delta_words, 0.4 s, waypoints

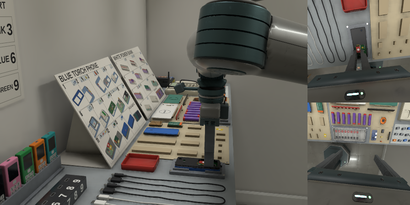R 355 179 1390, 0 100 0, 31 0 95, 128. L 146 378 813, 0 100 0, 20 0 98, 15. Base. Camera 412, 0 26 97, 100 1 0

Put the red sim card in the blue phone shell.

R right 0 tipaway 0 L down 1 open 4 B500500500
